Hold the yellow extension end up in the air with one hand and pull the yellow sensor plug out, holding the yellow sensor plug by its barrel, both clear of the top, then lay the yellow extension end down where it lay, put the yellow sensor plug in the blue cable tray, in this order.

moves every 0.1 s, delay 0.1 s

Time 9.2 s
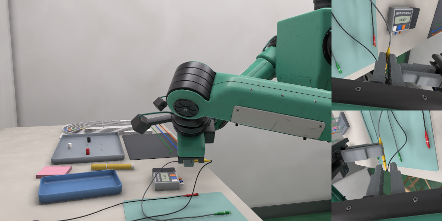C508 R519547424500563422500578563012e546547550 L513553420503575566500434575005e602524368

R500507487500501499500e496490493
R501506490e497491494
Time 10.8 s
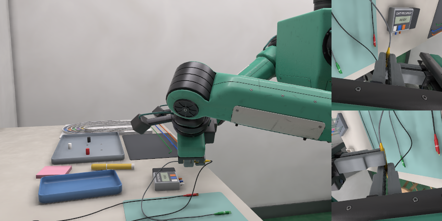C508 R519551418500563423502577563005e544543546 L513553420503575566500434575005e602524368

hold
L501499500500500500500
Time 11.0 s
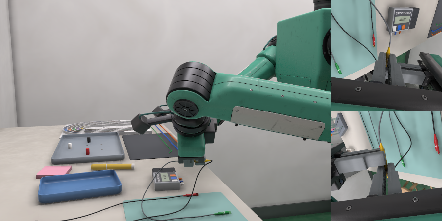C508 R519551418500563423502577563005e544543546 L513553420503575566500434575005e602524368

hold
hold
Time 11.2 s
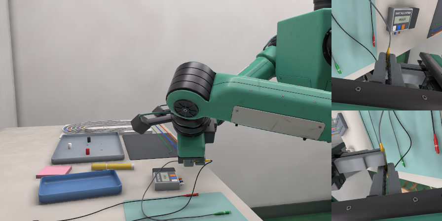C508 R519551418501563423502577563005e544543546 L513553420503575566500434575005e602524368

R503499501
R505499502
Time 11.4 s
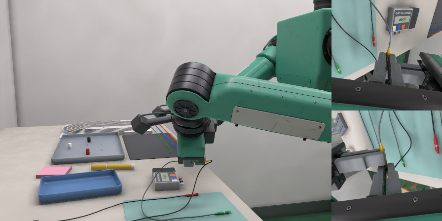C508 R519551418501563423502577563005e544543546 L513553420504575566500434575005e602524368

R508498502
R510498501
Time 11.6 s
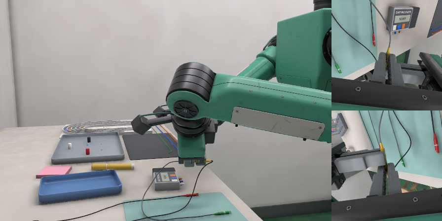C508 R520551418500563423502577563005e545543546 L513553421504575566500433575005e602524368

R511498501
R510498501
